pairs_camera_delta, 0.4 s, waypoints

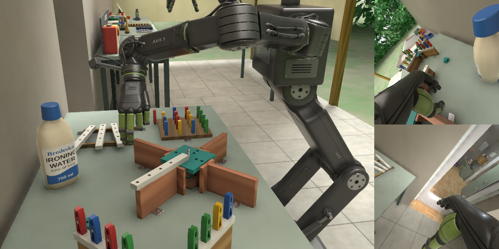R -17 -502 1455, 0 93 38, -100 3 -7, 96, tips 15 -12 123, 21 106 124, 4 106 125, -13 107 122, -28 104 102. L -149 29 855, -2 93 36, -9 -36 93, 27, tips 15 -26 124, 23 -68 126, 7 -68 125, -10 -41 66, -21 -39 59. Base. Camera 464, 0 -93 -38

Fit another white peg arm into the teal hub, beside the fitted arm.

R: position x=+0 y=+1 z=+0 thumb thumb_x=+0 thumb_y=+0 thumb_z=+0 | L: position x=-50 y=-10 z=+50 rotation rx=+0.2 ry=+28.3 rz=+11.6 grip=-1 thumb thumb_x=+0 thumb_y=-1 thumb_z=+0 middle middle_x=+0 middle_y=+0 middle_z=+0 ring ring_x=+0 ring_y=+0 ring_z=+0 little little_x=+0 little_y=+0 little_z=+0 | base forward=+0 left=+0 turn_left=+0.0
